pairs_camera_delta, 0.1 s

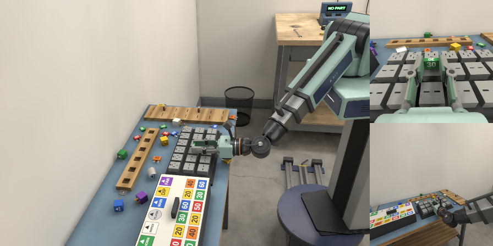R 43 85 1152, -97 0 24, 20 -54 81, 28. Base. Camera 1588, -6 -84 -54

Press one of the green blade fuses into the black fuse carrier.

position x=+1 y=+14 z=+8 rotation rx=-0.9 ry=+1.6 rz=-2.2 grip=-28 | base forward=+0 left=+0 turn_left=+0.0
